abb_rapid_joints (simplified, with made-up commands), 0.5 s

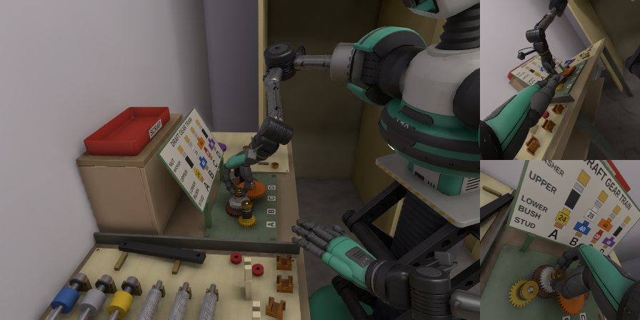R joints 98 49 -112 123 46 -91 122, 455 -186 77, 1 0 -100, 75 -66 1, 18, tips 18 30 124, 24 61 125, 6 64 125, -9 40 59, -21 39 54. L joints -2 78 -31 131 124 -18 -79, 320 109 52, 16 -44 -88, -31 83 -47, 28, tips 55 -104 74, 26 -140 101, 5 -153 102, -18 -145 97, -40 -122 85. Torso joints 236. Base. Camera 575 507 547, -16 -87 -47, -98 20 -3
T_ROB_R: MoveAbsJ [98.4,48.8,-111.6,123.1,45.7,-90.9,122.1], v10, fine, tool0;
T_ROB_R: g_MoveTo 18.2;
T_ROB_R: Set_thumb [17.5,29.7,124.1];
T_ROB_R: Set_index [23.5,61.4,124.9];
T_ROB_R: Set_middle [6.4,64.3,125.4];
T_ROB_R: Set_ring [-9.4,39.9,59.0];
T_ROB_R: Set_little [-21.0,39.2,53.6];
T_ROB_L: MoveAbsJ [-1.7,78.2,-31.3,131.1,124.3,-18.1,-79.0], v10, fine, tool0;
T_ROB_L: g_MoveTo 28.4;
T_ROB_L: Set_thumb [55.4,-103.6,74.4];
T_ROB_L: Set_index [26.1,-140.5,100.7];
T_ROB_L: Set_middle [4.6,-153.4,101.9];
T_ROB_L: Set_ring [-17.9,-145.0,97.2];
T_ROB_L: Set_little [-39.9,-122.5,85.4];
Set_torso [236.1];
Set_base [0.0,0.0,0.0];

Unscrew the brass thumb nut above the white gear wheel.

T_ROB_R: MoveAbsJ [106.3,69.2,-120.8,126.4,46.5,-43.9,55.7], v200, fine, tool0;
T_ROB_R: g_MoveTo 4.8;
T_ROB_R: Set_thumb [12.6,38.4,121.1];
T_ROB_R: Set_index [23.5,59.8,123.8];
T_ROB_R: Set_middle [6.3,60.0,123.6];
T_ROB_R: Set_ring [-10.0,42.6,56.7];
T_ROB_R: Set_little [-20.9,40.2,51.9];
T_ROB_L: MoveAbsJ [-1.5,78.1,-31.5,131.0,124.0,-18.1,-78.7], v10, fine, tool0;
T_ROB_L: Set_thumb [55.8,-103.8,73.6];
T_ROB_L: Set_index [26.4,-143.4,97.0];
T_ROB_L: Set_middle [4.9,-153.0,102.0];
T_ROB_L: Set_ring [-18.1,-144.7,97.1];
Set_base [0.2,-0.1,0.0];
